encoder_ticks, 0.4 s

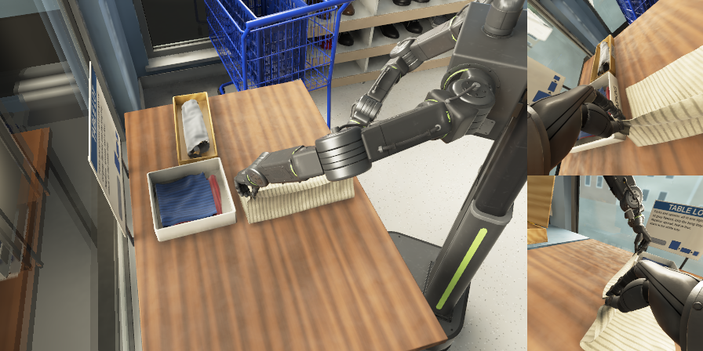R joints 41 24 -87 108 30 -31 51, 328 139 927, -25 48 -84, 66 72 21, 0, tips 12 32 105, 18 41 105, 2 40 106, -11 38 102, -23 40 92. L joints 97 55 -139 85 -66 13 162, 546 335 927, -4 2 -100, -87 50 4, 0, tips 11 -33 104, 20 -40 105, 2 -40 106, -11 -38 102, -24 -40 92. Torso joints 844. Base. Camera 127 1059 1906, 31 -60 -74, -90 -43 -3
2518,2320,1057,3275,2388,1693,2634,0,12,32,105,18,41,105,2,40,106,-11,38,102,-23,40,92,3149,2675,462,3015,1296,2194,3887,0,11,-33,104,20,-40,105,2,-40,106,-11,-38,102,-24,-40,92,844,0,0,2048

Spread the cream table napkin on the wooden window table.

2592,2362,995,3226,2534,1812,2580,0,15,54,96,16,27,99,4,32,102,-11,38,102,-23,40,92,3128,2593,464,2951,1317,2226,3920,0,15,-51,97,17,-31,100,4,-32,102,-11,-38,102,-24,-40,92,844,0,0,2048
